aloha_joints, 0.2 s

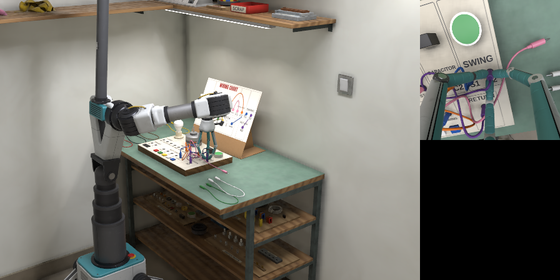R joints 115 46 -116 105 -80 76 9, 499 -158 880, 0 0 -100, -70 -72 0, 7, tips 0 -10 199, 8 6 199, -9 4 200. Torso joints 285. Base. Camera -1109 -2290 1935, 57 75 -34, 79 -61 0
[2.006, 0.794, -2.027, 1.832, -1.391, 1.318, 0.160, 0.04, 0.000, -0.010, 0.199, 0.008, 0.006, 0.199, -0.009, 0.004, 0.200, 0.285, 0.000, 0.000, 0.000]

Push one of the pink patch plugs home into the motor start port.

[1.993, 0.799, -2.010, 1.831, -1.398, 1.328, -0.031, 0.00, 0.000, 0.001, 0.195, -0.005, -0.004, 0.193, 0.005, -0.002, 0.194, 0.285, 0.000, 0.000, 0.000]
